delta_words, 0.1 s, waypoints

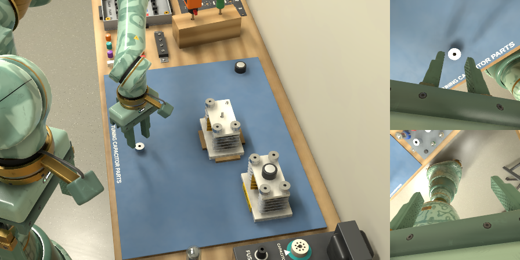R -178 556 362, 0 100 0, -30 0 -95, 110. L -134 949 862, 0 100 0, -69 0 -73, 34. Base. Camera 1864, 0 73 68, 100 0 0

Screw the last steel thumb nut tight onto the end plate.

R right 1 tipaway 0 L down 24 cw 1 B500500500
